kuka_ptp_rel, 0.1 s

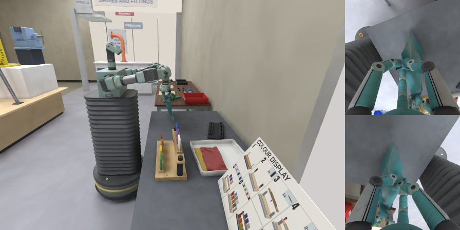R joints 105 24 -100 102 -109 101 52, 478 -77 187, 0 0 -100, -99 13 0, 10, tips 0 -7 142, -18 -10 133, -8 7 142. L joints 100 25 -93 102 -115 109 55, 478 77 188, 0 0 -100, 97 23 0, 3, tips 0 10 146, 6 -5 144, -10 -5 144. Torso joints 340. Base. Camera 481 -1482 617, 4 93 -37, 100 -4 1

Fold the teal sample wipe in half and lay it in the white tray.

R: PTP_REL {A1 0.98, A2 -0.79, A3 -0.22, A4 -2.94, A5 0.76, A6 0.97, A7 -2.67}
R: GRIP(0.0)
L: PTP_REL {A1 1.18, A2 -0.71, A3 -0.29, A4 -2.80, A5 0.73, A6 0.76, A7 -2.47}
L: GRIP(0.0)
